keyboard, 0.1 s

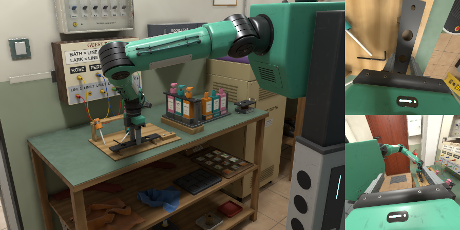R 431 76 1443, -80 7 -60, -60 -4 80, 110. L -176 547 1256, 1 100 1, 61 0 -79, 41. Base. Camera 594, -1 32 95, 100 2 0

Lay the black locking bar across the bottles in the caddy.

L> d7 r17 w6 x10
